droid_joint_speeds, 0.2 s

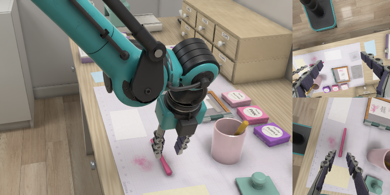R joints -4 55 140 20 88 93, 630 -45 876, 0 34 -94, 100 1 0, 36. L joints 10 19 126 0 90 -10, 505 260 1054, 0 0 -100, 0 100 0, 116. Torso joints 221. Camera 423 -580 1340, 24 83 -51, 96 -27 1

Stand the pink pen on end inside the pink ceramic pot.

[0.00, 0.26, 0.20, 0.00, 0.00, 0.00, 0.69, 0.00, 0.00, 0.00, 0.00, 0.00, 0.00, 0.00, 0.000]
